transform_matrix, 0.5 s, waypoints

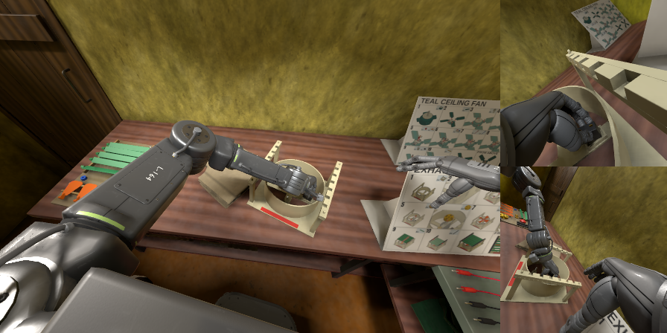R 449 -301 1083, 11 28 -95, 71 65 27, 81, tips 13 -10 103, 18 89 104, 3 90 105, -11 90 102, -24 88 86. L 533 -113 847, -3 -24 -97, -94 33 -6, 8, tips 10 -28 104, 20 -48 105, 6 -50 105, -9 -36 47, -18 -35 43. Base. Head 14 49. Camera 128 18 1417, 64 16 -75, 24 -97 0
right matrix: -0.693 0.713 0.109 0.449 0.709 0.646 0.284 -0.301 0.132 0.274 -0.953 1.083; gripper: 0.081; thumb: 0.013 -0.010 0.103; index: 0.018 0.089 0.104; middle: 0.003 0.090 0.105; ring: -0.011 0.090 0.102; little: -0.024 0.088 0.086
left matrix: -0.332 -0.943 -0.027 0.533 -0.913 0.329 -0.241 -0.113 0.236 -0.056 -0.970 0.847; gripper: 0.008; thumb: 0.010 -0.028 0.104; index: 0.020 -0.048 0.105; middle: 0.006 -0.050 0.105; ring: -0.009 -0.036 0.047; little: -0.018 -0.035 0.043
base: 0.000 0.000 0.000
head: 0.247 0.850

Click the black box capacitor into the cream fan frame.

right matrix: -0.693 0.713 0.108 0.449 0.709 0.646 0.283 -0.302 0.132 0.273 -0.953 1.083
left matrix: -0.332 -0.943 -0.030 0.533 -0.913 0.329 -0.240 -0.113 0.236 -0.052 -0.970 0.831; gripper: 0.000; thumb: 0.018 -0.066 0.080; index: 0.015 -0.026 0.094; middle: 0.004 -0.030 0.093; ring: -0.009 -0.036 0.046
